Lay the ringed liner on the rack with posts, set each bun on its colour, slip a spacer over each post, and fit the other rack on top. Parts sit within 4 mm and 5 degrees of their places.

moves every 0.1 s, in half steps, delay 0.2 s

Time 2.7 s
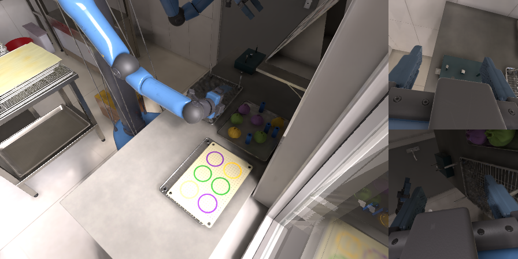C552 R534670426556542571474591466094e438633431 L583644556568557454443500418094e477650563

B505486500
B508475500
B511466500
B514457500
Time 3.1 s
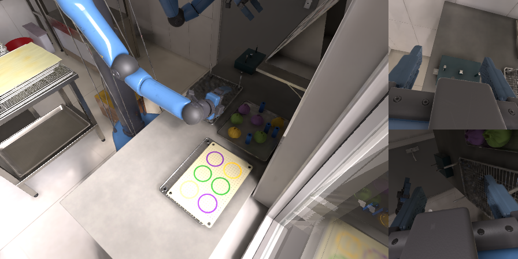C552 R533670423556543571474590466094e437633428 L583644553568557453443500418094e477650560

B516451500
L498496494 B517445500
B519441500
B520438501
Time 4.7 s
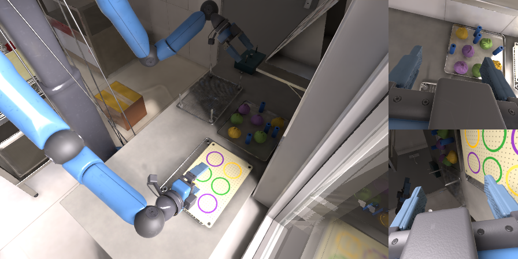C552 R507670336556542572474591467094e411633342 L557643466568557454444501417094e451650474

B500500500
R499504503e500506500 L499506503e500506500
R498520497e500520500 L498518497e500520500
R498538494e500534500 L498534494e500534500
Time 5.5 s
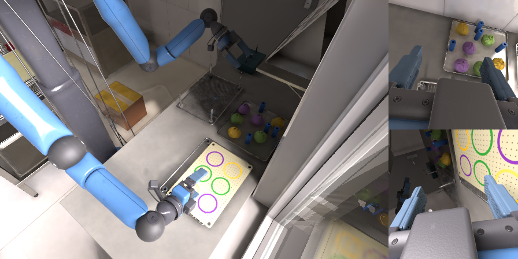C552 R507679335556542571474591467094e411639341 L557653465568557454443500418094e450656473

R500530500e498542501 L500530500e506538501
R499516498e498532501 L499514498e507528503
hold
hold
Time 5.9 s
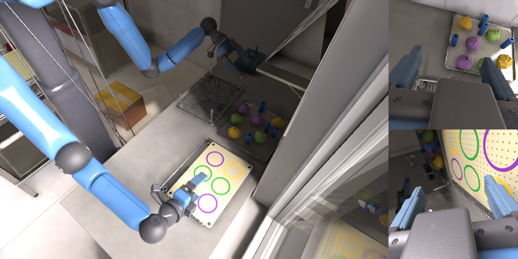C552 R508687336556543571474591466094e411648341 L557661466568557454443500418094e450666473

hold
hold
R499514503
R501526504
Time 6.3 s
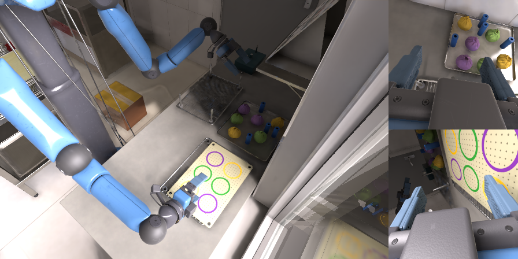C552 R508687336556542571474591466094e411649341 L557660466568557454443500418094e451667473

R501526504
R501520502
R498518501
R498514501
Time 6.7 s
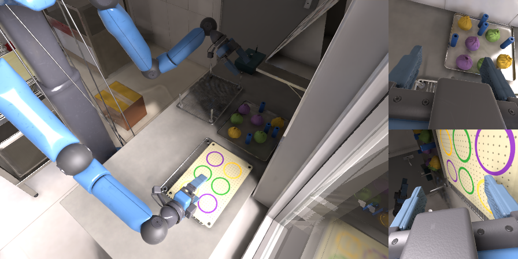C552 R508691337556542571474591467094e412649341 L557661466568557454443500418094e451667473

R500508500
R498504497
R486504483
R474504467
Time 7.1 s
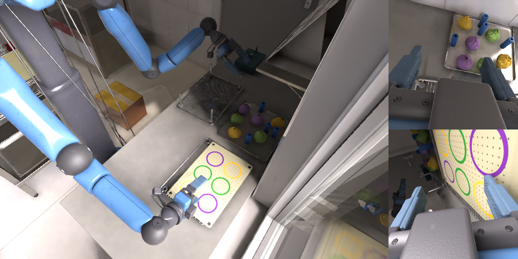C552 R508693337556542572474591466093e412648340 L557660466568557454443500418094e451667473

R470504462
R473504465
R481504479
hold
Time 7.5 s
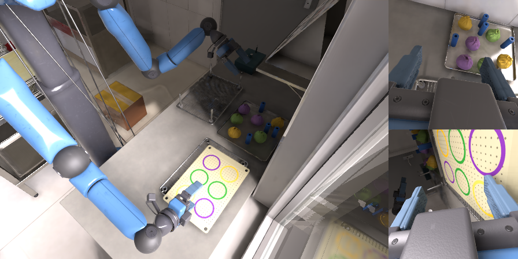C552 R503693331556542572475591467093e410648338 L557661466568557454443500418094e451667473

hold
hold
R492492496502500499500
R478482488505500497500
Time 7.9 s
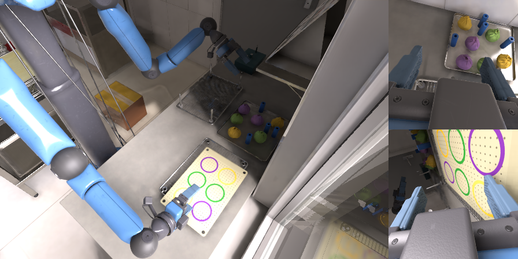C552 R501693329556542571474591467093e410648337 L557661466568557454443500418094e451667473

R452484474512500492500
R428490463516500487500
R418494458519500485500
R420496459519500485500
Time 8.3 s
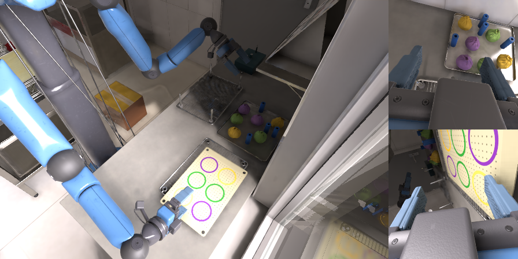C552 R494691325558535574478593472094e406650336 L557661466568557454443500418094e451667473

R439498469514500488500
R460498479510498493500
R479498490505498497500
hold
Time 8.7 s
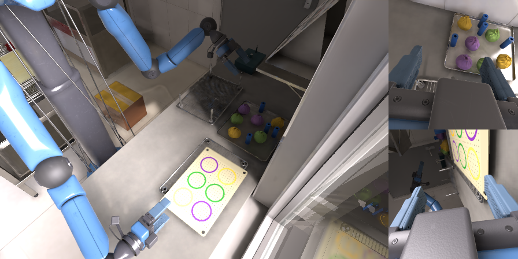C552 R479690317561521577487598484094e397653332 L557660466568557454443500418094e451667473

hold
hold
R508514509
R517526518500498500500
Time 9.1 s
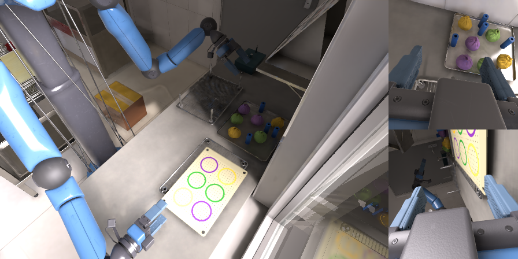C552 R477690316560519578489598485094e397652331 L557661466568557454443500418094e451667473

R520528523
R521522522
R520512523
R517504522
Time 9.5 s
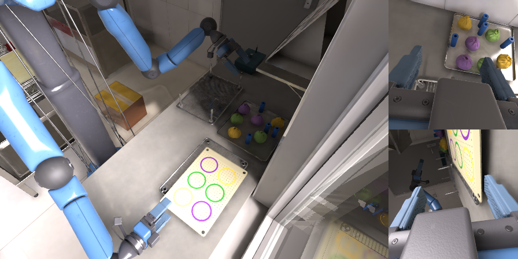C552 R481695320559519578489598485094e399651331 L557661466568557454443500418094e451667473

R514502522
R514500517
R508498512
R502496503501500502500
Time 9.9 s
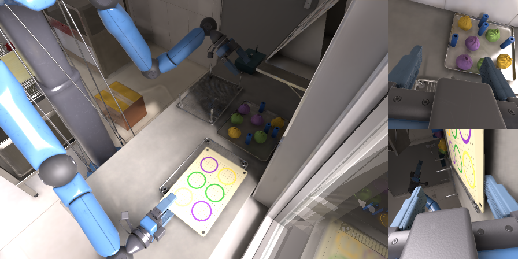C552 R485696325560519578489598485094e401651333 L557661466568557454443500418094e451667473

R500488500
R499478498
R498482501
hold
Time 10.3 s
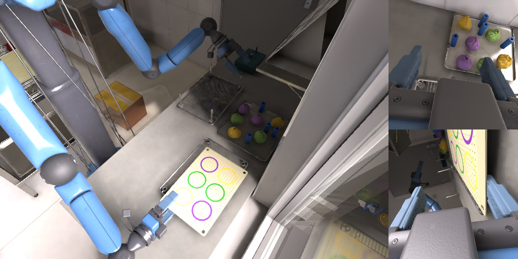C552 R485694325559519578488598485094e401652334 L557661466568557454443500418094e451667473

hold
R500500500500500500460
R500500500500500500460
R500500500500500500460
R500498500500500500460
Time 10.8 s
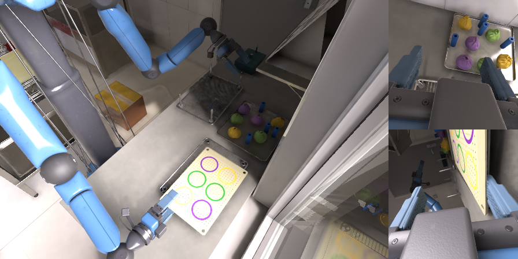C552 R485693326559519578488598485094e400653335 L557661466568557454443500418094e451667473

R500498500500500500460
R498500501500500500460
R500500500500500500460
R500500500500500500467
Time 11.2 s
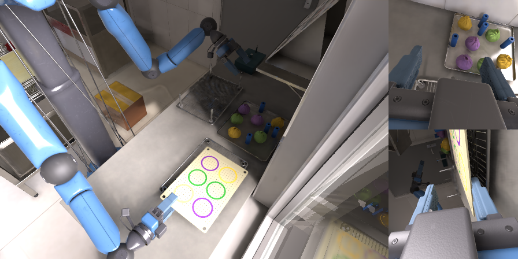C552 R485693326559519578488598485047e400653335 L557661466568557454443500418094e451667473

R500498500
hold
hold
hold
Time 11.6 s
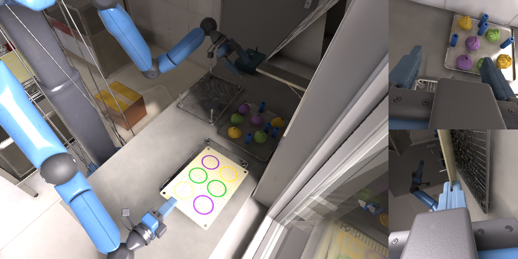C552 R485693326559519578488598485002e400653335 L557661466568557454443500418094e451667473

R501474502506500494500
R504450507512500490500
R524448530514498488500
R543460555513498491500
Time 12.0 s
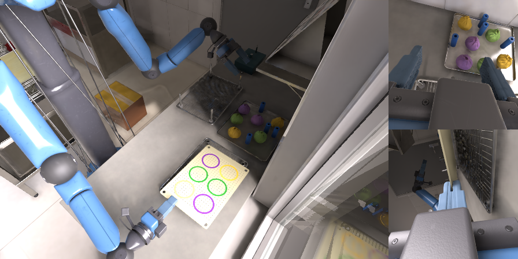C552 R486689326560516579490599488002e400653335 L557661466568557454443500418094e451667473

R560478573508500495500
R567492580504500495500
R568496582502498496500
R567498583
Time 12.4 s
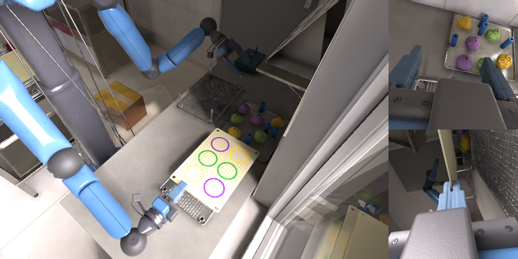C552 R496682338560507580495600495002e402655341 L557661466568557454443500418094e451667473

R563498585502498499500
R557498590
R538498597503500498500
R518498603
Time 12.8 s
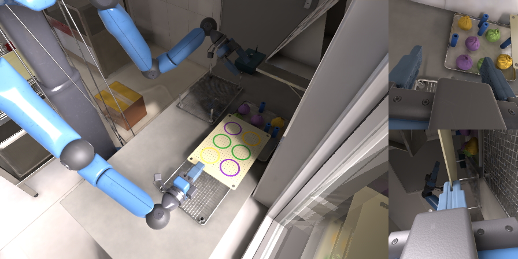C552 R511682357559506581496600496002e410653347 L557661466568557454443500418094e451667473

R497498608502498496500
R484496606
R478498605
R474498603503498498500
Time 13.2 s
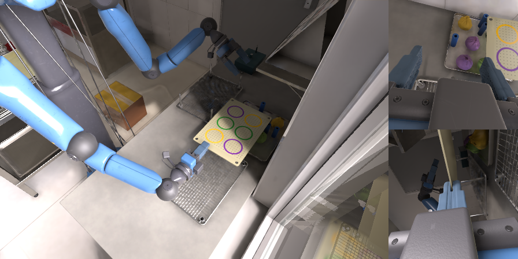C552 R514682380559504581497600497002e408657358 L557661466568557454443500418094e451667473

R470498604
R470498604503498498500
R469498602
R467498603
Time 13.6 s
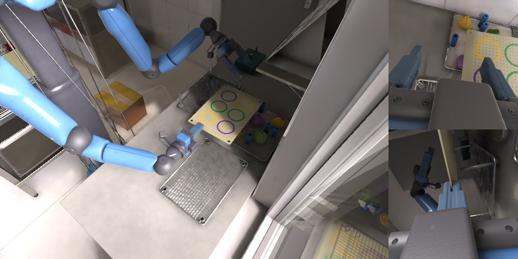C552 R508682403558503581498600498002e398664368 L557661466568557454443500418094e451667473

R464498602503498498500
R466498601
R467498599
R469498592501496497500
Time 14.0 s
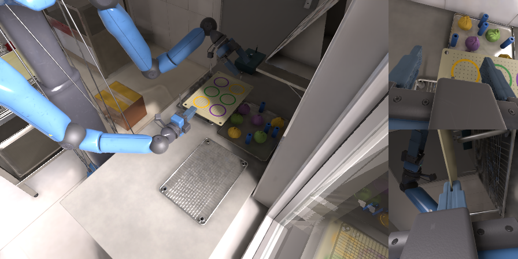C552 R501682426558502582498600499002e389667376 L557661466568557454443500418094e451667473

R475500571
R483498547
R489498524502500499500
hold
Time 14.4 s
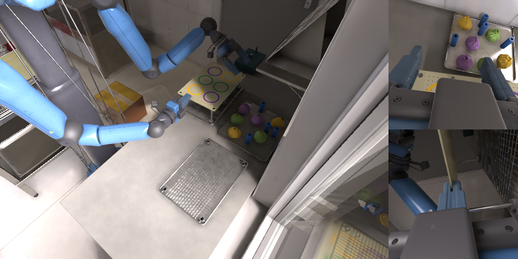C552 R495682444556501583499600499002e385669380 L557661466568557454443500418094e451667473

hold
hold
R500508500503500498500
R500518500504500495500
R501520502504500495500
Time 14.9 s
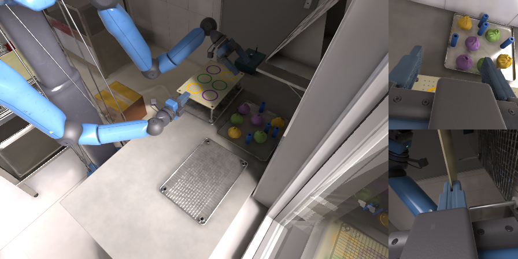C552 R494682446556501583499600499002e384669380 L557661466568557454443500418094e451667473

R501520502
R498524501500500500500
R497528499497500502500
R498538501492500505500
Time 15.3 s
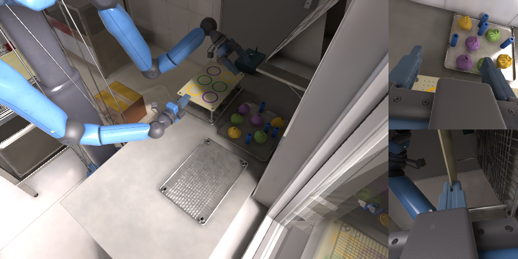C552 R495686446556498583501600502002e386668381 L557661466568557454443500418094e451667473

R500544500488500508500
R500536500492500505500
R500522500495500503500
R500512500
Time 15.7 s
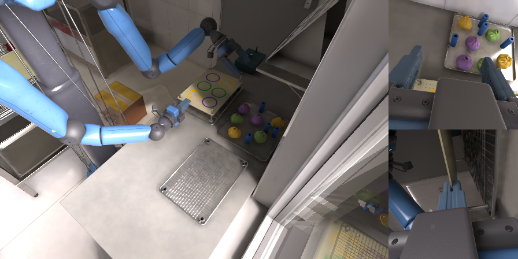C552 R494695446556506582497600496002e387668381 L557661466568557454443500418094e451667473

R500502500500500500540
hold
hold
hold
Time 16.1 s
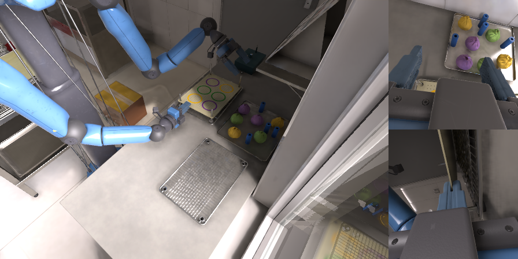C552 R495698446556509582495600493002e388668381 L557661466568557454443500418094e451667473

hold
hold
hold
hold
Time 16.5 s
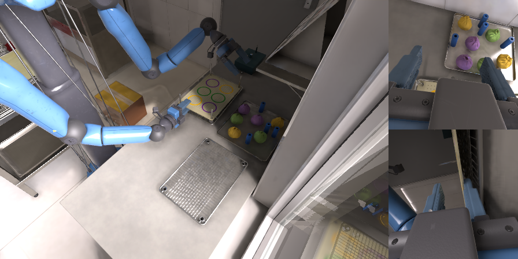C552 R495698446556509582495600493040e388668381 L557661466568557454443500418094e451667473

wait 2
R489500483 L496500476502494506474
R477496469 L494502451503486512500
R475482466 L491502424504478517500
R478468467 L487502408504474521500
